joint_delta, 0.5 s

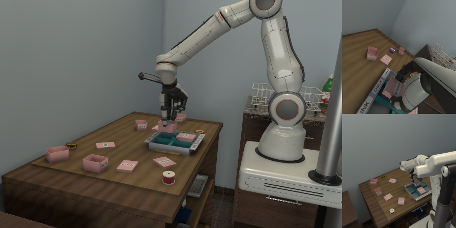R joints 1 12 117 -63 67 97, 544 -142 121, 3 1 -100, 1 -100 -1, 55, tips 20 27 177, 34 103 178, 9 103 178, -14 62 79, -31 59 72. Torso joints 502. Base. Camera 153 1012 459, 30 -92 -25, -95 -32 4

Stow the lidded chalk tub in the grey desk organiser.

R498560489490482532485t501517497i499491498m500492498r500500500l501500500 B500500500
